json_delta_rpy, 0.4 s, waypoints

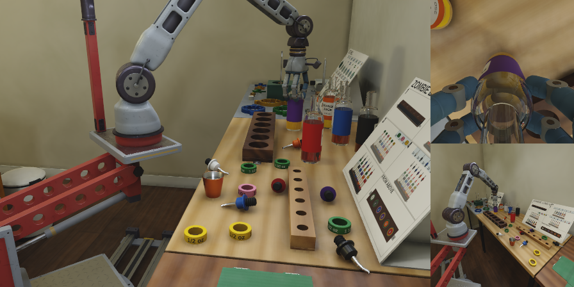R 857 -207 129, 1 0 -100, -95 -31 -1, 40, tips 19 -28 145, 18 28 146, -18 26 146, -18 -26 145. Base. Camera -188 -1155 400, 55 77 -31, 81 -58 -1

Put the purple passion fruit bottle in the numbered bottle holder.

{"arm": {"position": {"x": 0.0, "y": 0.0, "z": 1.3}, "rotation": {"roll": 0.0, "pitch": 0.0, "yaw": -0.5}, "grip": 0.20, "thumb": {"thumb_x": -1.5, "thumb_y": 33.2, "thumb_z": -15.1}, "index": {"index_x": 0.0, "index_y": -48.2, "index_z": -27.3}, "middle": {"middle_x": 0.0, "middle_y": -45.0, "middle_z": -24.9}, "ring": {"ring_x": 0.0, "ring_y": 45.4, "ring_z": -24.8}}, "base": {"forward": 0.4, "left": 0.3, "turn_left": 0.0}}
